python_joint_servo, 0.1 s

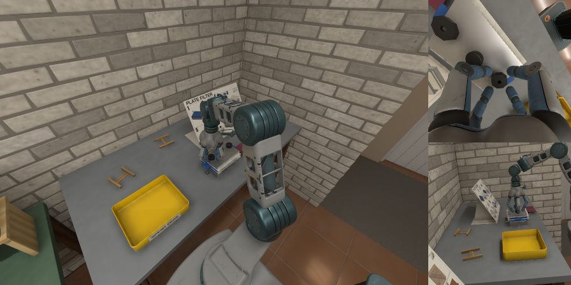R joints 90 -72 18 100 -1 62 -111, 430 -280 110, 0 1 -100, -7 100 1, 48, tips 0 -34 157, 33 0 157, 0 33 157, -33 0 157. Torso joints 575. Base. Camera 1 105 704, 55 -51 -66, -69 -73 0
arm.servo_j([1.564, -1.259, 0.320, 1.739, -0.010, 1.085, -1.935])
arm.gripper.move(0.048)
arm.move_thumb(0.000, -0.034, 0.157)
arm.move_index(0.033, 0.000, 0.157)
arm.move_middle(0.000, 0.033, 0.157)
arm.move_ring(-0.033, 0.000, 0.157)
torso.move(0.575)
base.move(0.000, 0.000, 0.000)

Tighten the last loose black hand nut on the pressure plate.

arm.servo_j([1.569, -1.265, 0.325, 1.738, -0.009, 1.082, -2.459])
arm.move_thumb(0.000, -0.033, 0.156)
arm.move_middle(0.000, 0.033, 0.158)
arm.move_ring(-0.033, 0.000, 0.158)
